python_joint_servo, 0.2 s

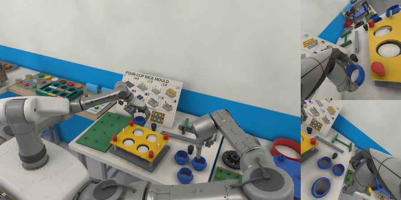R joints 92 89 -88 110 -102 56 -131, 593 -330 186, 0 0 -100, 100 -1 0, 77, tips 11 5 134, 26 97 136, 7 98 135, -11 43 71. L joints 63 37 -46 80 77 -67 -13, 768 113 71, 0 0 -100, -52 85 0, 57, tips 12 -13 134, 25 -85 135, 7 -86 135, -11 -44 67. Torso joints 664. Base. Camera -171 -496 893, 74 42 -52, 51 -86 3
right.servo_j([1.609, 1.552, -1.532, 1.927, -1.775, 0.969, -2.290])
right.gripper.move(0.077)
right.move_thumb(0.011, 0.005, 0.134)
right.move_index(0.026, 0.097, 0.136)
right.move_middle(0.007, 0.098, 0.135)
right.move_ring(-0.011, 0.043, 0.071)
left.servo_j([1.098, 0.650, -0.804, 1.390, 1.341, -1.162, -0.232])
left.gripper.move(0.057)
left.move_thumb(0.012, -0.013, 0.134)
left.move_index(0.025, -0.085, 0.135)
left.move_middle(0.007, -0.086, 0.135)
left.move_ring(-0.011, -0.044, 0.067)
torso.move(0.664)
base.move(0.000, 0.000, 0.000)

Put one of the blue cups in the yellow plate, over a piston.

right.move_index(0.026, 0.098, 0.136)
right.move_middle(0.007, 0.097, 0.135)
right.move_ring(-0.011, 0.044, 0.071)
left.servo_j([1.145, 0.678, -0.777, 1.443, 1.371, -1.226, -0.186])
left.gripper.move(0.042)
left.move_thumb(0.013, -0.031, 0.132)
left.move_index(0.024, -0.075, 0.134)
left.move_middle(0.007, -0.077, 0.133)
left.move_ring(-0.011, -0.044, 0.064)
